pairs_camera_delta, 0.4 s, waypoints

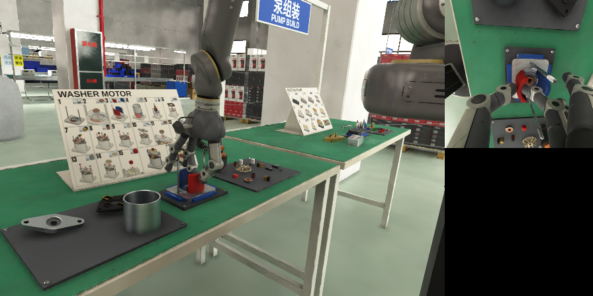R -60 68 800, -12 95 29, -73 -28 63, 4, tips 0 -15 176, 30 95 177, 0 12 178, -30 94 176. Base. Camera 328, 5 -97 -24

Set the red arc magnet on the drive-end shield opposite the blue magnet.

position x=-2 y=+3 z=+3 rotation rx=+0.0 ry=+0.0 rz=-0.3 grip=-4 thumb thumb_x=+0 thumb_y=+13 thumb_z=-5 index index_x=+0 index_y=+0 index_z=+0 middle middle_x=+0 middle_y=-22 middle_z=-11 ring ring_x=+0 ring_y=+0 ring_z=+0 | base forward=+0 left=+0 turn_left=+0.0
